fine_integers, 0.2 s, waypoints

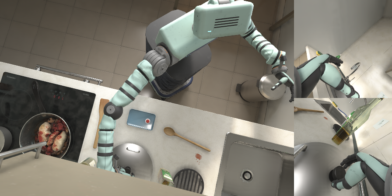R 474 -653 58, 0 -1 -100, 91 40 0, 47, tips 13 9 105, 18 69 106, 3 69 105. L 510 209 216, 43 -89 17, -89 -44 -7, 81, tips 13 10 103, 18 -89 104, 3 -89 105. Base. Camera 263 -399 1046, -8 5 -100, 51 86 0
47447,-65281,5810,17129,26288,-57,4698,1276,947,10473,1807,6874,10582,308,6936,10548,50984,20936,21618,13633,-9266,16858,8060,1270,1025,10334,1784,-8897,10429,340,-8945,10526,0,0,0

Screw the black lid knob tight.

47493,-65321,5742,17423,26114,-54,3914,1276,1397,10473,1807,6424,10582,308,6486,10548,51077,20904,21579,13626,-9262,16860,8060,1269,1025,10334,1784,-8896,10429,340,-8945,10527,1,-1,-3
